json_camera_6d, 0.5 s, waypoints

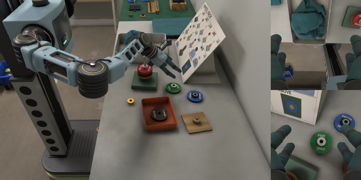R 168 -106 999, 69 38 61, 29 63 -72, 82, tips 19 -49 131, 19 49 131, -19 50 131, -19 -49 131. L 47 -498 1040, 3 75 66, -1 66 -75, 112, tips 19 66 131, 19 -66 131, -19 -66 131, -19 66 131. Base. Camera 716, -3 -75 -66
{"right": {"position": [0.168, -0.106, 0.999], "rotation": [0.660, -0.679, -0.322, 0.292, 0.626, -0.723], "gripper": 0.082, "thumb": [0.019, -0.049, 0.131], "index": [0.019, 0.049, 0.131], "middle": [-0.019, 0.050, 0.131], "ring": [-0.019, -0.049, 0.131]}, "left": {"position": [0.047, -0.498, 1.040], "rotation": [0.999, -0.014, -0.030, -0.013, 0.664, -0.747], "gripper": 0.112, "thumb": [0.019, 0.066, 0.131], "index": [0.019, -0.066, 0.131], "middle": [-0.019, -0.066, 0.131], "ring": [-0.019, 0.066, 0.131]}, "base": [0.000, 0.000, 0.000]}

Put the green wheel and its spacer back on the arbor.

{"right": {"position": [0.195, -0.048, 1.038], "rotation": [0.639, -0.711, -0.292, 0.358, 0.612, -0.706], "gripper": 0.082, "thumb": [0.019, -0.049, 0.131], "index": [0.019, 0.049, 0.131], "middle": [-0.019, 0.050, 0.131], "ring": [-0.019, -0.049, 0.131]}, "left": {"position": [0.047, -0.498, 1.040], "rotation": [0.999, -0.014, -0.029, -0.012, 0.664, -0.747], "gripper": 0.112, "thumb": [0.019, 0.066, 0.131], "index": [0.019, -0.066, 0.131], "middle": [-0.019, -0.066, 0.131], "ring": [-0.019, 0.066, 0.131]}, "base": [0.000, 0.000, -0.001]}
